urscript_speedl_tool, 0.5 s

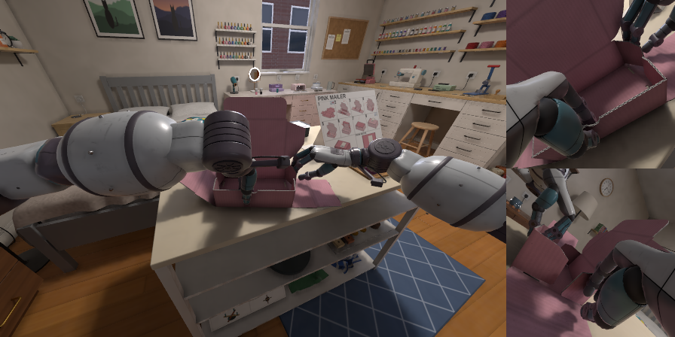R 168 340 512, -58 77 26, -77 -63 14, 12, tips 21 41 153, 30 74 154, 6 75 155. L -19 335 383, 1 100 2, -1 2 -100, 0, tips 21 -47 152, 29 -64 154, 6 -65 152. Base. Head 1 32. Camera 1183, 0 53 85, 100 0 0

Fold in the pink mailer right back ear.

speedl(in_tool([0.023, 0.075, 0.044, 0.62, -0.18, -0.09]), a=5) # right
rq_move(228) # right
set_thumb([0.000, 0.000, 0.000]) # right
set_index([0.000, 0.000, 0.000]) # right
set_middle([0.000, 0.002, 0.000]) # right
speedl(in_tool([0.000, 0.000, 0.000, 0.00, 0.00, 0.00]), a=5) # left
rq_move(255) # left
set_thumb([0.000, 0.000, 0.000]) # left
set_index([0.000, 0.000, 0.000]) # left
set_middle([0.000, 0.000, 0.000]) # left
set_base([0.000, 0.000, 0.000])
set_head([0.00, 0.00])
